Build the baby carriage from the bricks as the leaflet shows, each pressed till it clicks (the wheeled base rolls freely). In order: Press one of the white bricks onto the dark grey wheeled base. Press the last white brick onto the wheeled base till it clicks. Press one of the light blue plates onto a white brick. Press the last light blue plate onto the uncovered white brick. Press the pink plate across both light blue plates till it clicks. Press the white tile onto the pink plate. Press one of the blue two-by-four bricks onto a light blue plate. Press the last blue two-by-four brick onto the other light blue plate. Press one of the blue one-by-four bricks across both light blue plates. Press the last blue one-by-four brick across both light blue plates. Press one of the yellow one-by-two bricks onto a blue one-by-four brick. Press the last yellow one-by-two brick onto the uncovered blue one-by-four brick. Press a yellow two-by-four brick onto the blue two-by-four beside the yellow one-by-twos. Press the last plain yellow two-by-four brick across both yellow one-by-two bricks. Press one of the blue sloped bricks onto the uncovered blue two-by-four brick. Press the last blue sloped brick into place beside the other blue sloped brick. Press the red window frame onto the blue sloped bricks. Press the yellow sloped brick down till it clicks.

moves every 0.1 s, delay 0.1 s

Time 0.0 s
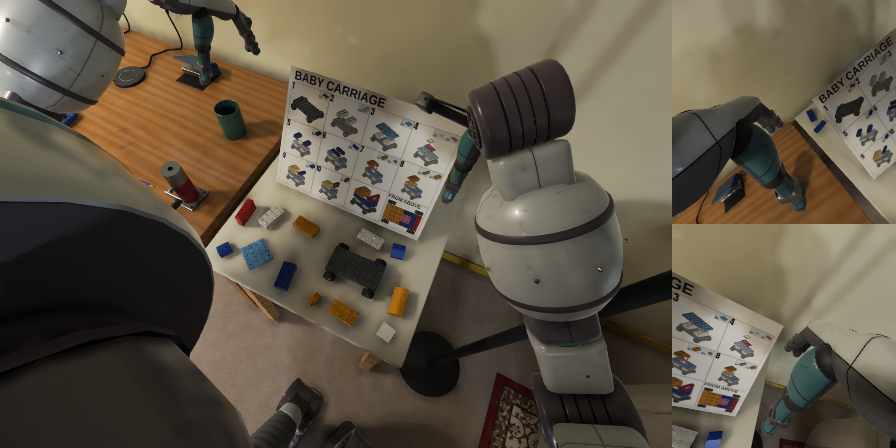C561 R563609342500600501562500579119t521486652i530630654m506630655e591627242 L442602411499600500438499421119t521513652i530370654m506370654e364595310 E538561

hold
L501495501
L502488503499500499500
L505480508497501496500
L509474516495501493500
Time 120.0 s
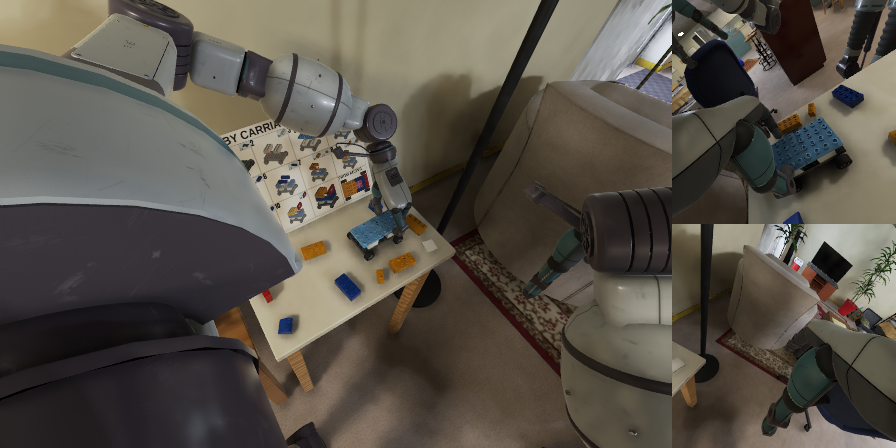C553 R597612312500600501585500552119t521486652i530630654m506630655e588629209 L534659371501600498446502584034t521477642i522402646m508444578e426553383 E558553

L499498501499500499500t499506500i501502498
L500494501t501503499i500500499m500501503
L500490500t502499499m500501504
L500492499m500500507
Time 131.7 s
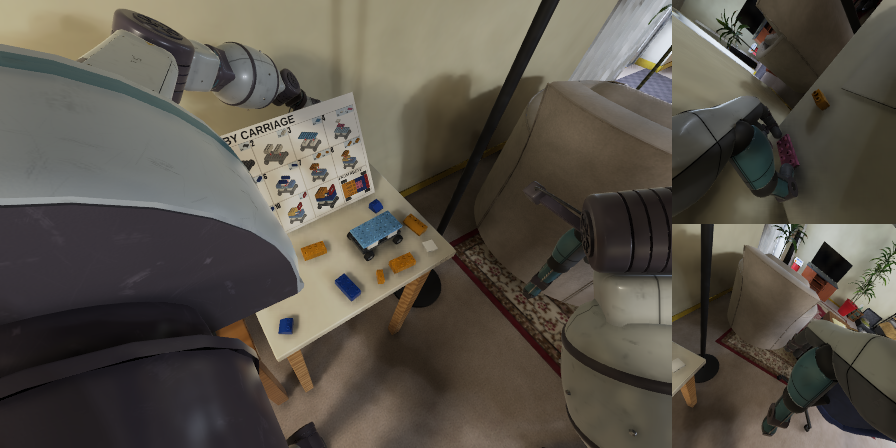C553 R597612312500600501585500552119t521486652i530630654m506630655e588629208 L486673484494597524406502466032t523478636i524405639m509446593e424559381 E558553

Lt501498497i500502497
Lt501495497i501505496
Li501505497
Lt500496499i501504499
Lt500501501i500501500m500500499
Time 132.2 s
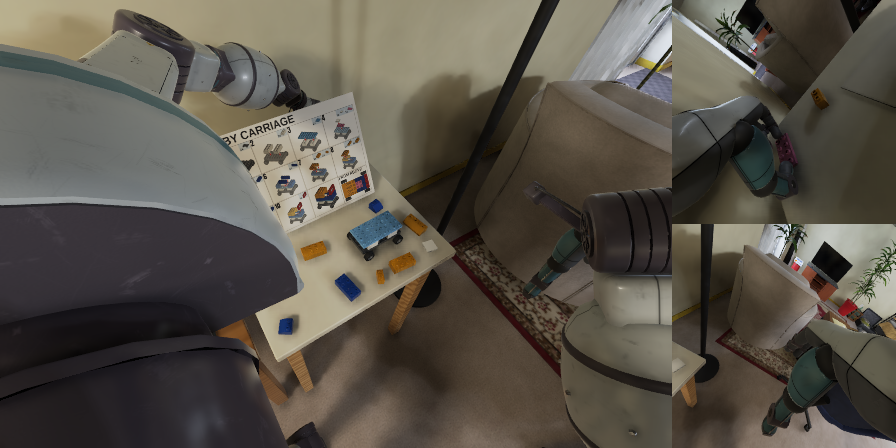C553 R597612312500600501585500552119t521486652i530630654m506630655e588629208 L486674484494597524406502466028t524475634i524408635m509446593e424559380 E558553

L500500500t500498501i501503499m500500497
Lt500495500i501506498m500501496
Lt500494500m500500496
Lt501493497i501507499m500500496
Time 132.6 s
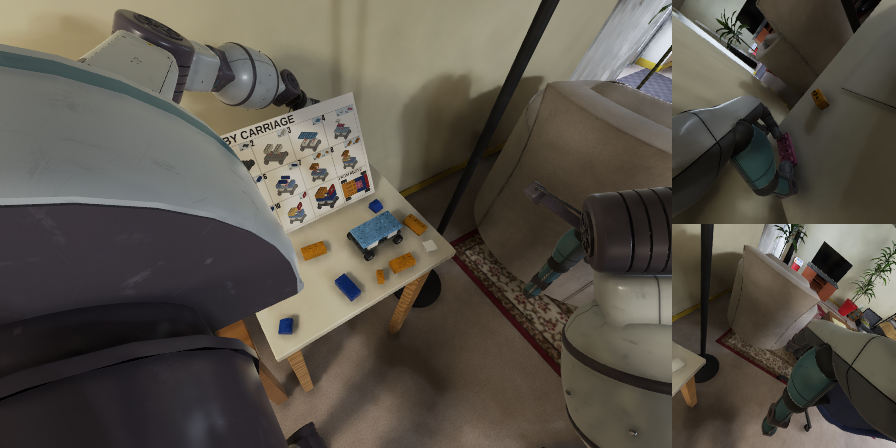C553 R597612312500600501585500552119t521486652i530630654m506630655e588629208 L486673484494597524406503466024t524473634i525411634m509446591e424559380 E558553

Lt501494497m500500496
Lt500495498i500504500m500500496
Lt499505501i499498502m500501500
Lt499503502i500501502m500500508
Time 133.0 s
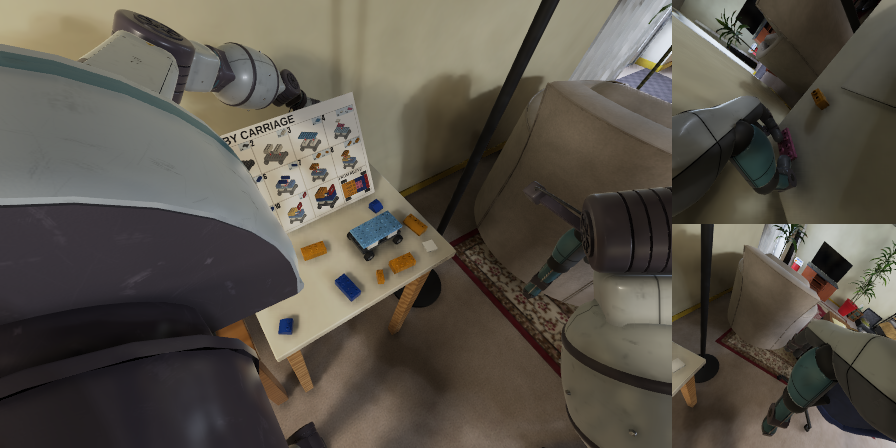C553 R597612312500600501585500552119t521486652i530630654m506630655e588629208 L486674484494597524406503466013t525465632i526418633m509446585e424559380 E558553

Lt499499501i500503501m500500508
Lt500496500i500505500
Lt500495500i500505500
Lt500496500i500505500
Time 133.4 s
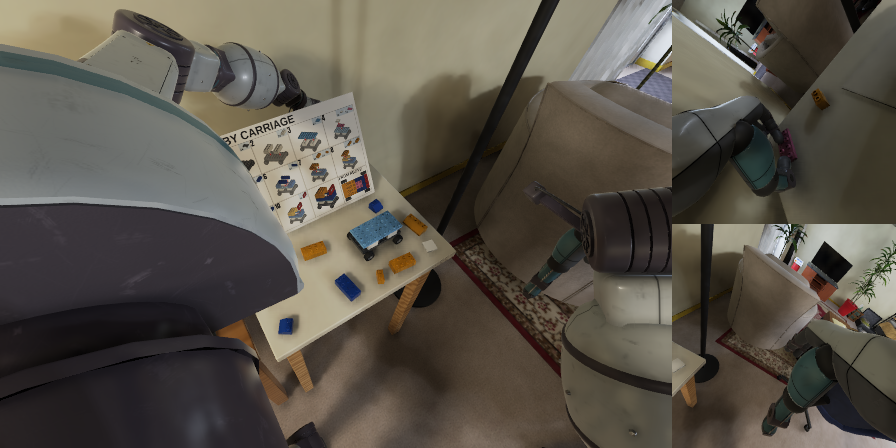C553 R597612312500600501585500552119t521486652i530630654m506630655e588629208 L486673484494597524406503466013t524466633i526420635m509446593e424559380 E558553

Lt500502500i499494500
Lt501508501i499487500
Lt501513501i498482499
Lt500511502i498483502
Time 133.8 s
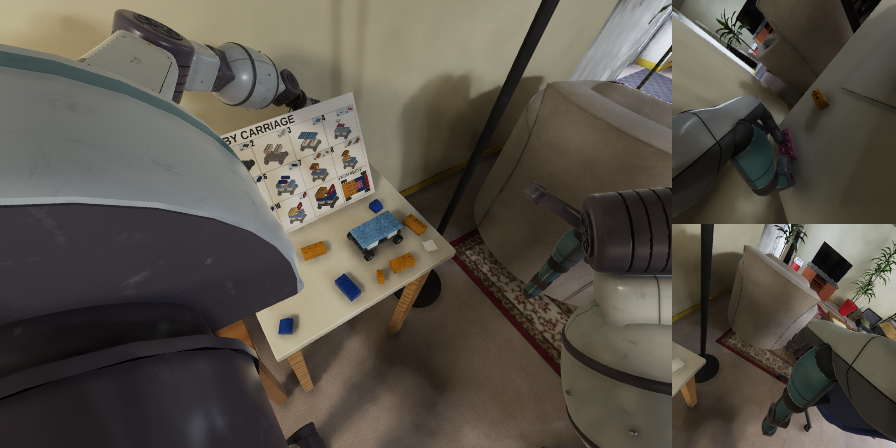C553 R597612312500600501585500552119t521486652i530630654m506630655e588629208 L486673484494597524406503466016t524467634i526417635m509446593e424559380 E558553

Lt499507502i498489503
Lt499503502i499496504
Li499500503
hold
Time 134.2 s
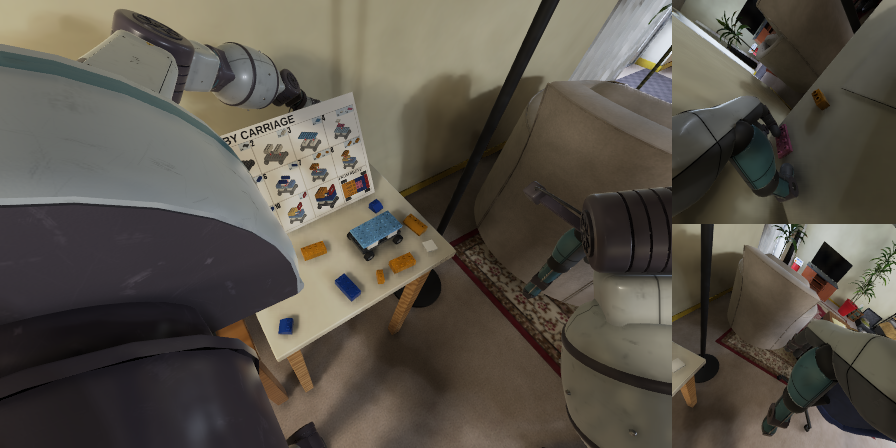C553 R597612312500600501585500552119t521486652i530630654m506630655e589629208 L486673484494597524406503466034t524478636i523402637m509446593e424559380 E558553

Li500501502
Li500501502
Li500501501
Li500501501
Li500501501
Li500502501
hold
L499501501i500502500
L499493500
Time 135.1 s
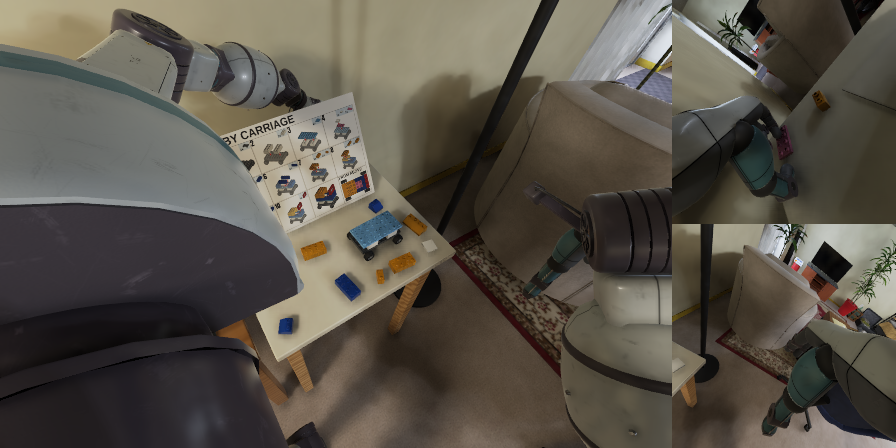C553 R597612312500600501585500552119t521486652i530630654m506630655e588629209 L487673484495597524406503466033t524479637i523405639m509446593e423559380 E558553

L499486500
L499486500
L500492500i500499499
hold
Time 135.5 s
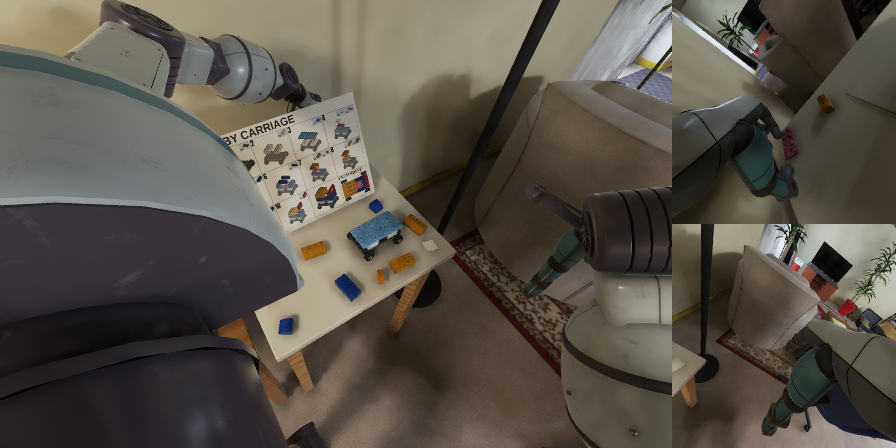C553 R597612312500600501585500552119t521486652i530630654m506630655e589629208 L486668484494597524406503466032t524479637i524406639m509446593e422556380 E558553

hold
hold
hold
L503497499501500500500
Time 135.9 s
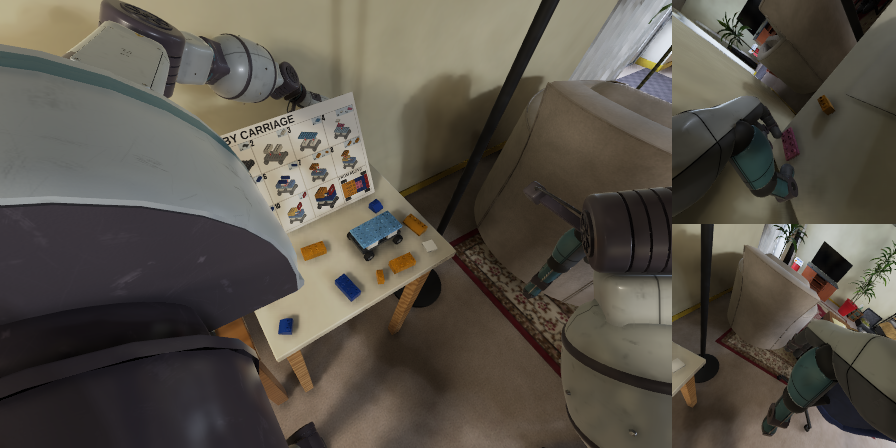C553 R597612312500600501585500552119t521486652i530630654m506630655e588629208 L486668484494597524406503466033t523479637i524405638m509446593e421556380 E558553

L507495499503501501500
L513497502503503501500
L516501505502505500500
L513506506501504500500
